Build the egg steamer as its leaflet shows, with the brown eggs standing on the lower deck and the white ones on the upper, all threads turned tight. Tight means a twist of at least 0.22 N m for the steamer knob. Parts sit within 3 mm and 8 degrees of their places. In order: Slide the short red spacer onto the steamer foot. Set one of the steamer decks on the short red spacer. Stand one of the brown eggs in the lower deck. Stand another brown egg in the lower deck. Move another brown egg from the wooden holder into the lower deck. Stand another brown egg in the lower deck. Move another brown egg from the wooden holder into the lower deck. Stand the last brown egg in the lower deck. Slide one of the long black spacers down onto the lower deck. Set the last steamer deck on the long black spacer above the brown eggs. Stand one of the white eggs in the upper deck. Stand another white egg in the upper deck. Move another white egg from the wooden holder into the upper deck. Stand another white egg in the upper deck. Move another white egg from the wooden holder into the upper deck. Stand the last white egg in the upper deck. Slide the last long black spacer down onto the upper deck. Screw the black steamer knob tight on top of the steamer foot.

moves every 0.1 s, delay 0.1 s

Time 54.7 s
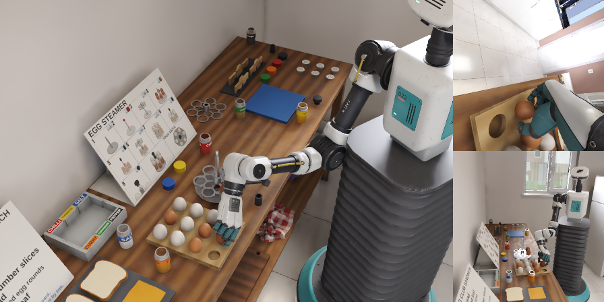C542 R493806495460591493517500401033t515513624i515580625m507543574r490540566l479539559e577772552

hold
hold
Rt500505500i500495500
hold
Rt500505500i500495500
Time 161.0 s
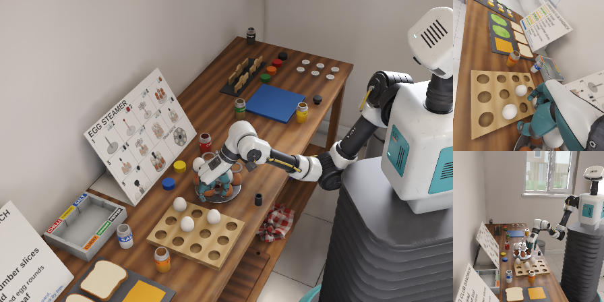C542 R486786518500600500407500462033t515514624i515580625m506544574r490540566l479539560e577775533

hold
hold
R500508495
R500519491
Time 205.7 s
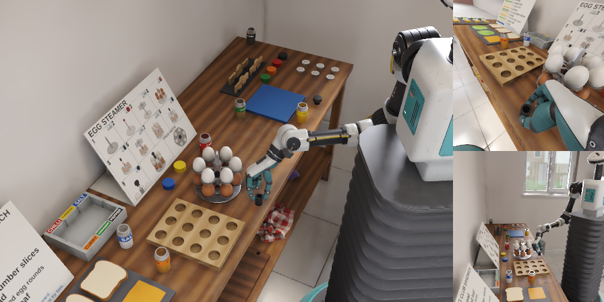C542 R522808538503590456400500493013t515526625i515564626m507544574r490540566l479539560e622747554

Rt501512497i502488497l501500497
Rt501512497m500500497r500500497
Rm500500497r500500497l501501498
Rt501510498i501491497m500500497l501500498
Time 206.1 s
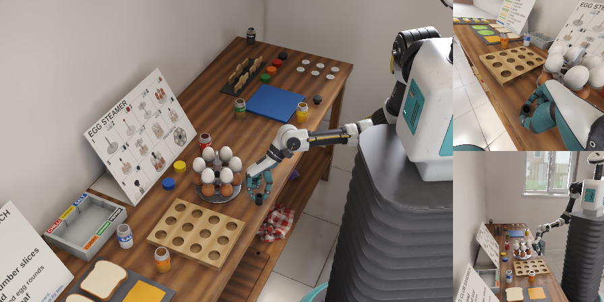C542 R522808538503590456400500493011t515527624i516563626m507544570r490540563l479539557e622747554

Rt500506499i500494498m500500497r500500497l500500498
Rt500505499i500495498m500500497l500500498
Rr500501498
Ri501495499l500501499
hold
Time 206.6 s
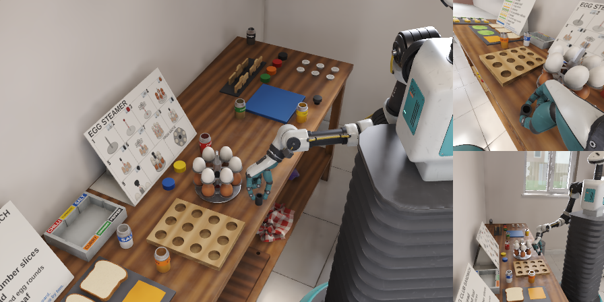C542 R522808538503590456400500493012t515527624i515564625m507544566r490540559l479540554e622747554

R500499500
hold
hold
hold
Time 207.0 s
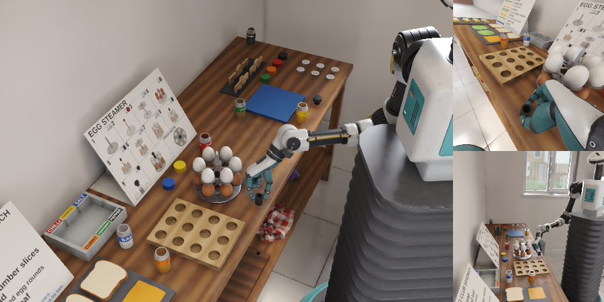C542 R522808538503590456400500493012t515527624i515564626m507544566r490541559l479541553e622747554

hold
R500497499
R500488499
R499476500
R495461502
R490450504
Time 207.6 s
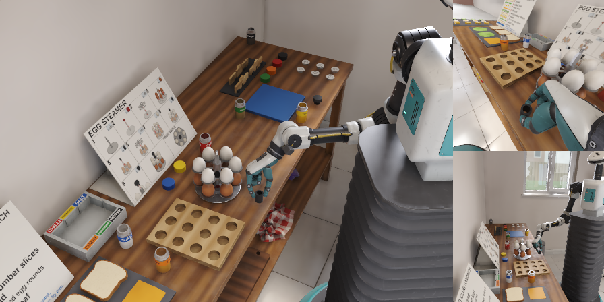C542 R522803538503590456400500493012t515527624i515564626m507544566r490541559l479541553e623747555

R485444507t501506499m500500501
R479442510t501507499i501493498r499501500
R472444514t501508498i501491497m500500499r499501499l500500499
R467449517t501509498m500501498r500501498
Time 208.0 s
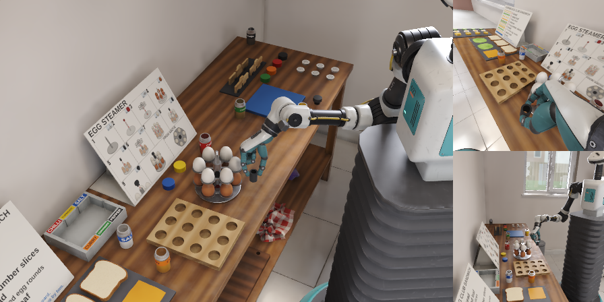C542 R516780541503590456400500494012t515527624i515564626m507544567r490541559l479541553e619743565

R464458518m500500497r500501498l500501498
R464468519t501507499i501494499m500501498
R466480518t500506499i500496499m499500500l501500500
R470491515m499500502r500500501l501499501
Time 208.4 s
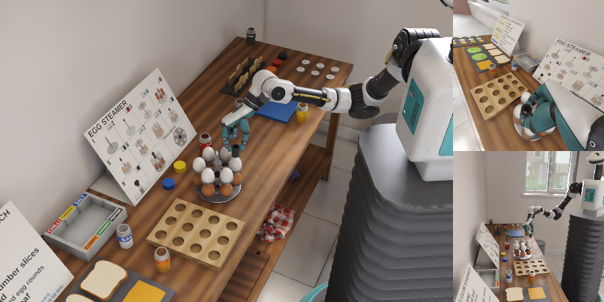C542 R501762550503590456400500493012t516527624i515563625m507544564r490542557l478542551e602737573

R477499511i501494499r500499502l500499502
R484503508t500507498i501492498m500500501
R490504505t500508498i501491498r500501500l500501500
R494503503i501490497m500500499r500501498l500501499
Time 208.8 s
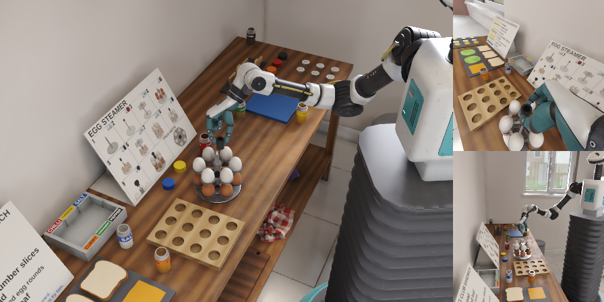C542 R490761555503590456400500493012t515527624i515564626m506544565r490542559l478541553e591735572

R497502502t500505499i501494499r500501499
R499501500m500500501l501499500
Rr500499501l501499501
hold
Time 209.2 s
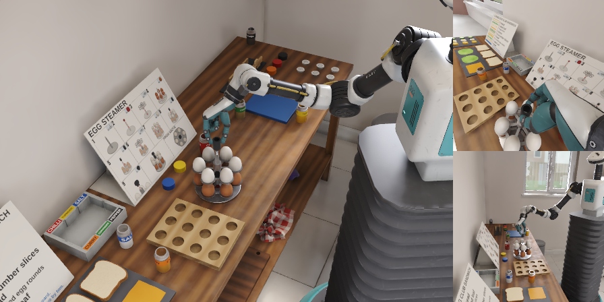C542 R488763557503590456400500493012t515527624i515564626m506544565r490543558l478541552e589734571

R501498499
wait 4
R502498499
hold
R501498499
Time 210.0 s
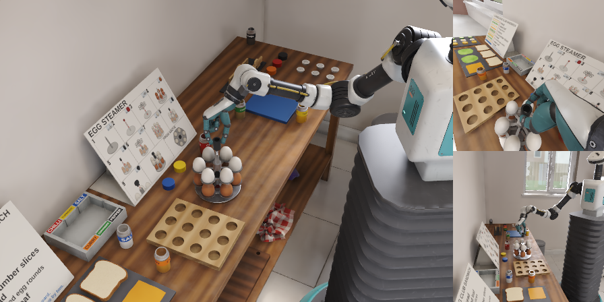C542 R488763557503590456400500493012t515527624i515564626m506544566r490542558l479541553e589734571

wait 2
R500504498
R500510497
R500514497
R501516498
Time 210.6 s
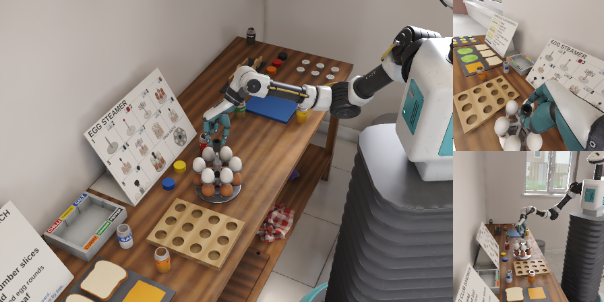C542 R488765556503590456400500493012t515527624i515564626m506544566r490542558l479541553e589735570

R501517499
R501516500
R501514499
R501512499
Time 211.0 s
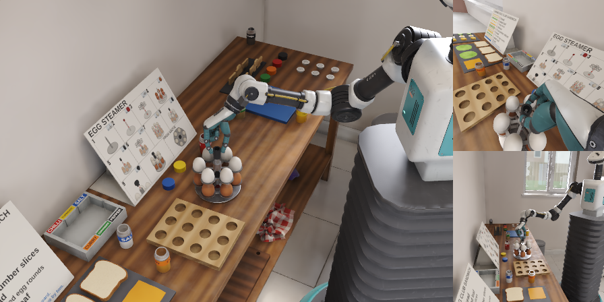C542 R488773556503590456400500493012t515527624i515564626m506544566r490542558l479541553e590736567

R501509499
R501505499
R501502499
hold
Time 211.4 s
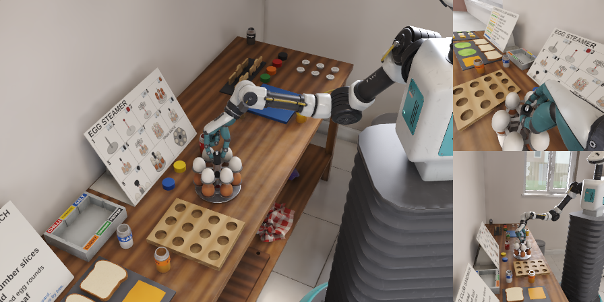C542 R488778556503590456400500493012t515527624i515564626m506544566r490542558l479541553e590737566

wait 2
Rt500502499i500497499
Rt501500500i500499500
Rt500498500i500502500
Rt500496500i500504500
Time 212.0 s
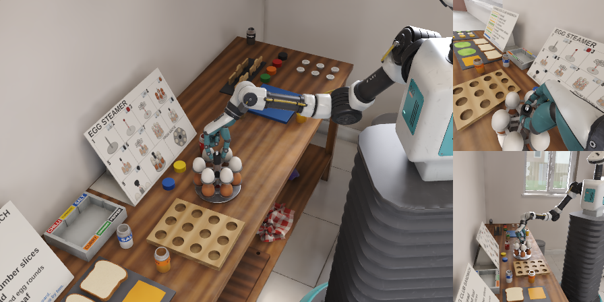C542 R488778556503590456400500493013t515526624i515565626m506544566r490542558l479541553e590737566

Rt500493500i500509500m500500502r500500502l500500502
Rt500495500i500507500m500498504l500500503
Rt500498500m500499504l500500503
Ri500500499m500500505r500500502
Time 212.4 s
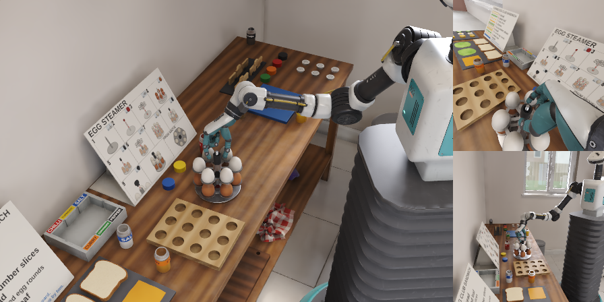C542 R488778556503590456400500493022t515521624i515573626m506543569r490542560l478541555e590737566

R500494501t500501500m500501504l500500502
R500485504r500500502
R503482509500501500500m500500502r500500502
R509487516501504499500l500499501
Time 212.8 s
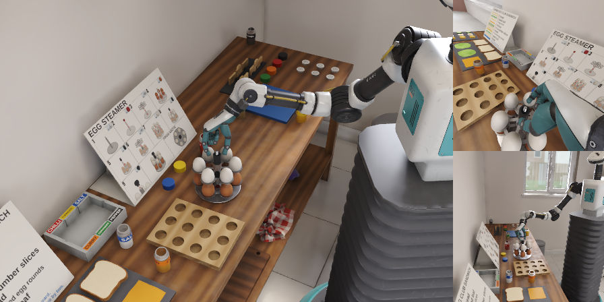C542 R488774558503590456400500494022t515521624i515573625m506544573r490541563l478541558e590736569

R518496525501510497500r500500502
R527504536502516495500
R535510543503520494500l501500501
R539514547503522494500r500499501l501500501
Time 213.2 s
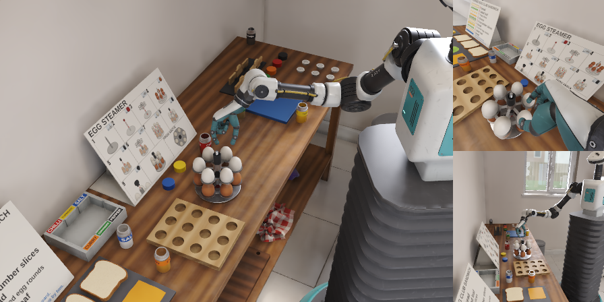C542 R496775571500591458401506512022t515521624i515573625m506543574r490541565l478540558e598734577

R540515548503523493500t500493500i500507500
R540514549504524493500r500499501l500499501
R540512549505525493500
R540511548505526493500
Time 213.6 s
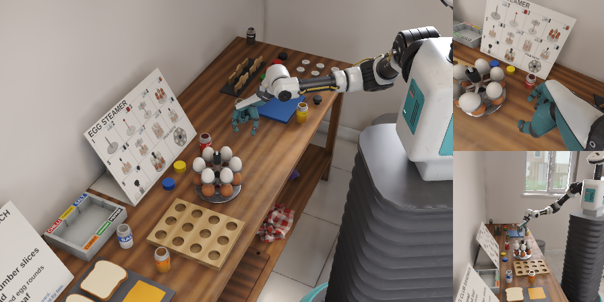C542 R514782593495593464412513546030t515516624i515579625m506543574r490540566l479539560e616725591

R540510549505527492500
R540509550505527492500
R539508549506527493500
R540507550506528493500
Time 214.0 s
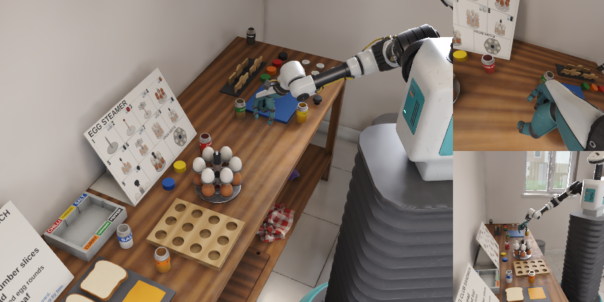C542 R531786615493596474439517577032t515515624i515579625m506543574r490540566l479539560e626712601

R540505551506528493500
R539503551506528493500
R538501550507529494500
R539499550507529494500
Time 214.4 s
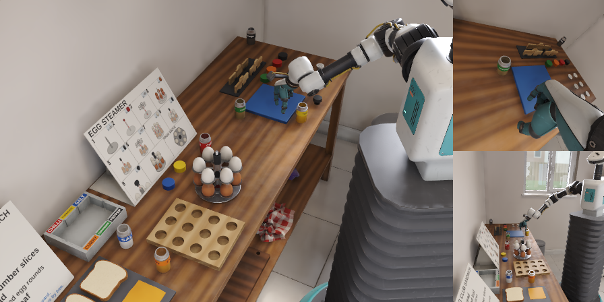C542 R548789639494599485478513597032t515515624i515579625m506543574r490540566l479539560e628701607

R540498549506528494500
R541497549506527495500
R544497544506523496500
R546498536505518496500
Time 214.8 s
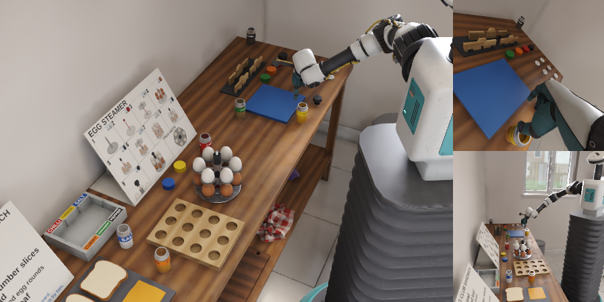C542 R566789661497600496520505598032t515515624i515579625m506543574r490540566l479539560e627699608

R545499526503512497500
R541500515
R534501508501501500500
R526503504
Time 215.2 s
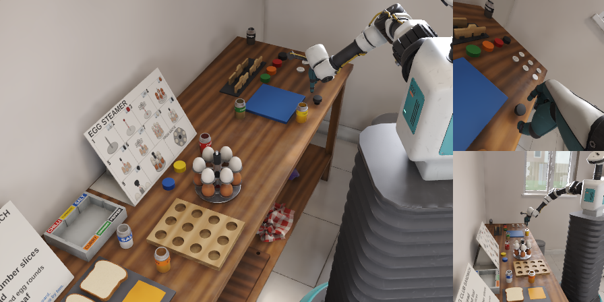C542 R586791673500600500534500594032t515515624i515580625m506543574r490540566l479539560e628689611

R516504502
R509504500
R505504499
R502502498
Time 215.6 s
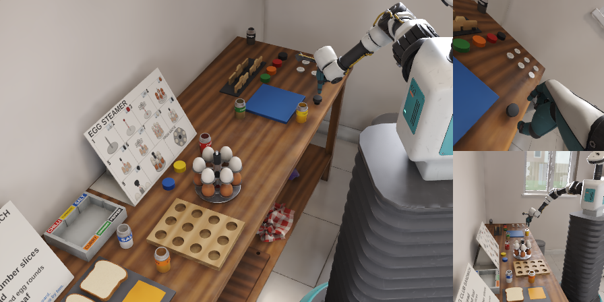C542 R591794674500600500534500594032t515515624i515579625m506543574r490540566l479539560e631691611

hold
R500498498
hold
hold
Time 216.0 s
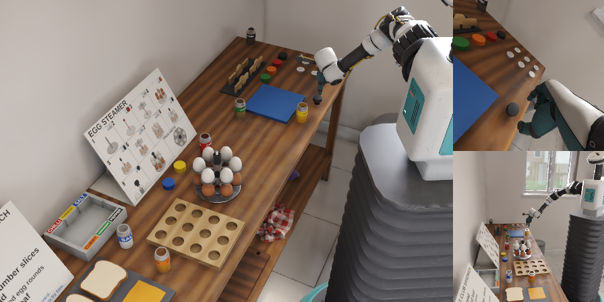C542 R591795674500600500534500594032t515515624i515579625m506543574r490540566l479539560e632693609

hold
hold
hold
R499495498
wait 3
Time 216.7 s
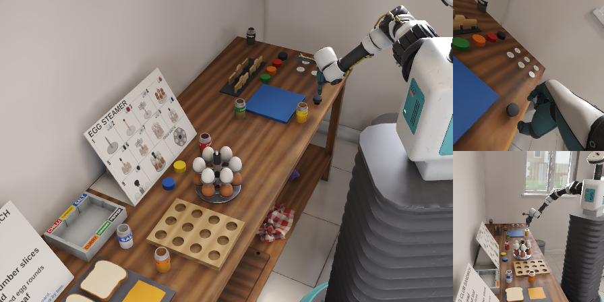C542 R591794674500600500534500594032t515515624i515579625m506543574r490540566l479539560e632693610

R498505502
R496514505
R495523505
R495526504
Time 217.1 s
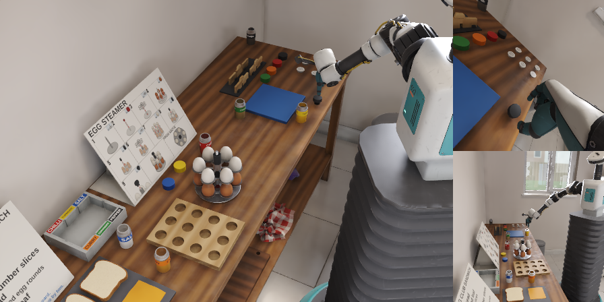C542 R590797675500600500534500594032t515515624i515580625m506543574r490540566l479539560e632701606

R496524501
R498517499
R500510497
R500504497
